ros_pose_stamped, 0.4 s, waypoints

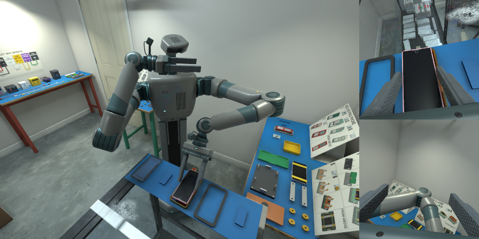R 372 69 481, 12 99 -7, 99 -12 4, 128. L 636 -16 53, 55 -40 -73, -65 -76 -7, 73. Base. Camera 1091 -116 688, -83 12 -55, 16 99 -2
right_pose: {position: {x: 0.3718, y: 0.0689, z: 0.4815}, orientation: {x: -0.539, y: -0.495, z: -0.520, w: 0.440}}
right_gripper: {position: 0.1280}
left_pose: {position: {x: 0.6358, y: -0.0165, z: 0.0525}, orientation: {x: 0.868, y: -0.336, z: 0.351, w: 0.095}}
left_gripper: {position: 0.0733}
base: {forward: 0.0000, left: 0.0000, turn_left: 0.000}

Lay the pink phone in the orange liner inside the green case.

right_pose: {position: {x: 0.3716, y: 0.0697, z: 0.4814}, orientation: {x: -0.539, y: -0.495, z: -0.520, w: 0.440}}
left_pose: {position: {x: 0.6351, y: -0.0204, z: 0.0385}, orientation: {x: 0.868, y: -0.336, z: 0.352, w: 0.096}}
left_gripper: {position: 0.0680}
base: {forward: -0.0001, left: 0.0000, turn_left: 0.000}
